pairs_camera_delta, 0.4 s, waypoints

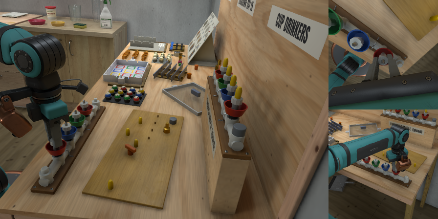R -286 78 653, -6 87 48, 70 38 -60, 23. Camera 496, 6 -87 -48

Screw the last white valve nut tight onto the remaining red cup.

position x=+0 y=+0 z=+0 rotation rx=-2.5 ry=+35.3 rz=+19.7 grip=-5
